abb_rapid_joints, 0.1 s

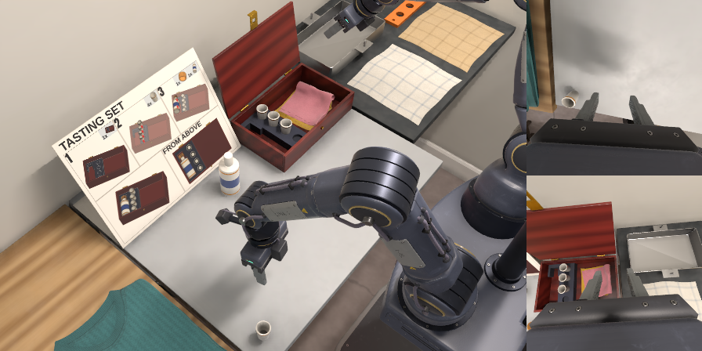R joints -3 26 -3 85 -28 36 13, 628 -257 245, 57 0 -82, 0 -100 0, 45. L joints 4 21 -15 112 -19 49 6, 368 324 88, -12 -3 -99, 17 -99 1, 56. Torso joints 496. Base. Camera 23 764 1149, 39 -47 -80, -76 -64 1
T_ROB_R: MoveAbsJ [-3.3,25.9,-2.7,85.5,-27.9,35.5,13.1], vmax, fine, tool0;
T_ROB_R: g_MoveTo 45.1;
T_ROB_L: MoveAbsJ [4.3,21.1,-14.8,112.5,-19.0,49.5,5.5], vmax, fine, tool0;
T_ROB_L: g_MoveTo 55.6;
Set_torso [495.6];
Set_base [0.0,0.0,0.0];

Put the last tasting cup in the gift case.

T_ROB_R: MoveAbsJ [-3.3,25.9,-2.7,85.5,-28.0,35.5,13.1], vmax, fine, tool0;
T_ROB_L: MoveAbsJ [10.9,18.4,-17.2,113.3,-18.7,49.6,-1.8], vmax, fine, tool0;
T_ROB_L: g_MoveTo 57.1;
Set_base [0.0,-0.1,0.0];
